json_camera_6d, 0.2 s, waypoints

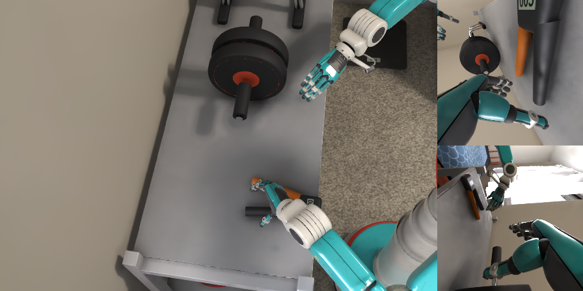R 198 -119 1001, -58 50 65, -37 55 -75, 63, tips 10 -8 81, 14 68 83, 3 70 83, -8 70 80, -18 67 68. L 82 117 976, -66 29 70, -12 88 -47, 61, tips 25 10 80, 14 -63 84, 3 -58 83, -8 -55 82, -18 -46 73. Camera 969, -10 -48 -87
{"right": {"position": [0.198, -0.119, 1.001], "rotation": [0.729, 0.672, 0.135, -0.366, 0.548, -0.752], "gripper": 0.063, "thumb": [0.010, -0.008, 0.081], "index": [0.014, 0.068, 0.083], "middle": [0.003, 0.070, 0.083], "ring": [-0.008, 0.070, 0.080], "little": [-0.018, 0.067, 0.068]}, "left": {"position": [0.082, 0.117, 0.976], "rotation": [0.746, 0.390, 0.540, -0.117, 0.875, -0.469], "gripper": 0.061, "thumb": [0.025, 0.010, 0.080], "index": [0.014, -0.063, 0.084], "middle": [0.003, -0.058, 0.083], "ring": [-0.008, -0.055, 0.082], "little": [-0.018, -0.046, 0.073]}}

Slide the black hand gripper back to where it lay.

{"right": {"position": [0.198, -0.119, 1.001], "rotation": [0.728, 0.672, 0.135, -0.366, 0.548, -0.752], "gripper": 0.063, "thumb": [0.011, -0.008, 0.081], "index": [0.014, 0.069, 0.082], "middle": [0.003, 0.070, 0.083], "ring": [-0.008, 0.070, 0.080], "little": [-0.018, 0.068, 0.068]}, "left": {"position": [0.084, 0.119, 0.977], "rotation": [0.746, 0.390, 0.540, -0.117, 0.875, -0.469], "gripper": 0.053, "thumb": [0.010, 0.000, 0.082], "index": [0.014, -0.060, 0.083], "middle": [0.003, -0.058, 0.083], "ring": [-0.008, -0.059, 0.080], "little": [-0.018, -0.059, 0.072]}}
